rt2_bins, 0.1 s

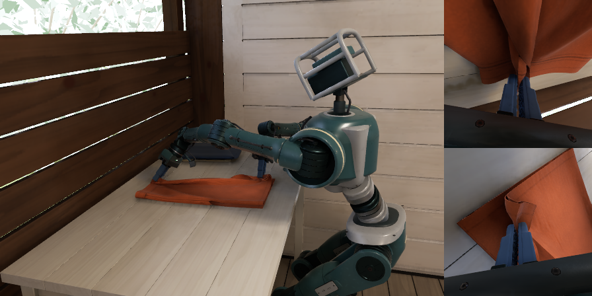R 333 -39 831, -14 62 -77, 9 79 61, 4. L 697 168 833, 42 48 -77, -20 87 44, 5. Base. Camera -273 1314 1395, 48 -83 -29, -87 -49 -3

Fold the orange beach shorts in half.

0 128 128 128 128 128 128 255 128 128 128 129 128 128 255 128 128 128
